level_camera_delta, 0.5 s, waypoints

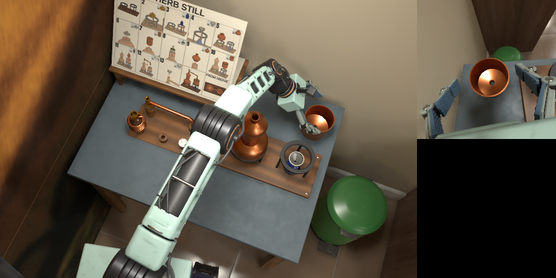R 357 1289 594, 67 73 -10, -15 0 -99, 122. Base. Camera 1416, 0 93 36, 100 0 0

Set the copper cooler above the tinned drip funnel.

R516541496500500499490
